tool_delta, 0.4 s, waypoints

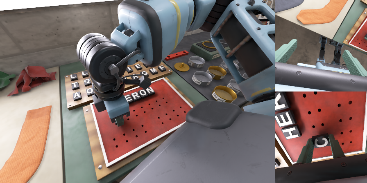R -64 316 177, 0 100 0, 45 0 -89, 37. L -303 37 -31, 0 100 0, 79 0 61, 110. Base. Head -38 48. Camera 1171, 0 74 67, 100 0 0

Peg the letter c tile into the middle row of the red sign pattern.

R500500512500500500463 L500500500 B500500500
